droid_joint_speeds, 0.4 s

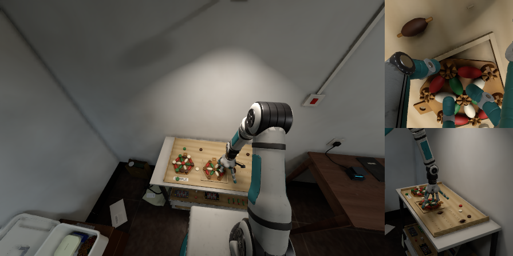R joints 0 44 118 0 19 -100, 500 1 78, 0 0 -100, -18 98 0, 48, tips 0 -32 146, 110 -36 132, 19 26 146, -19 26 146, -110 -35 132. Torso joints 785. Base. Camera 24 196 954, 70 7 -71, 10 -99 0

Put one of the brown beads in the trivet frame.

[0.36, 0.14, -0.19, -0.01, 0.06, 0.03, 0.70, 0.000, 0.000, 0.000, 0.000, 0.000, 0.000, 0.000, 0.000, 0.000, 0.000, 0.000, 0.000, 0.000, 0.000, 0.000, 0.000, 0.000, 0.000, 0.000]
